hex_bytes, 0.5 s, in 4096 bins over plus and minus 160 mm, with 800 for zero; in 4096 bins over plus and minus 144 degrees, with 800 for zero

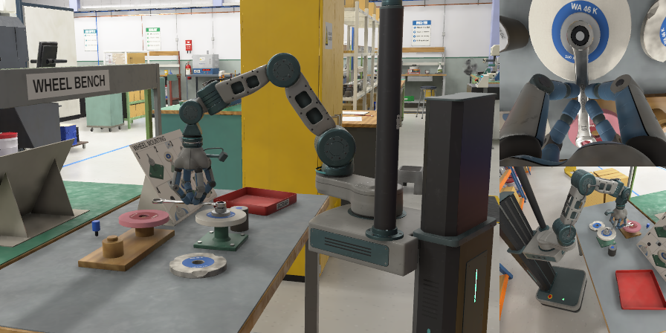R -172 421 1684, -1 100 -1, -90 -2 -44, 19, tips 0 -19 153, 18 0 153, 0 19 154, -18 0 153. Base. Camera 550, 0 19 98, 100 1 0

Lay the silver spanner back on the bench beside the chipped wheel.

7E27DE80580680281DFAB800800800800800800800800800800800800800800800
